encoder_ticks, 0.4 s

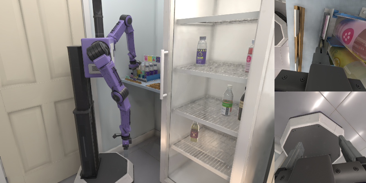R joints 28 -4 37 35 49 27 -93, 199 -89 469, 0 0 -100, 0 -100 0, 94. L joints 149 21 -45 128 63 -14 25, 296 512 954, 13 10 -99, 78 60 17, 2. Torso joints 840. Base. Camera 263 -1273 1341, 3 95 -30, 100 -4 -2
2365,2005,2472,2444,2604,2360,991,94,3741,2284,1535,3507,2770,1892,2337,2,840,0,0,2048

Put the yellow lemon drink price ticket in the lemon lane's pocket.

2365,2006,2472,2444,2604,2359,991,94,3738,2283,1534,3506,2770,1886,2340,14,840,0,0,2048
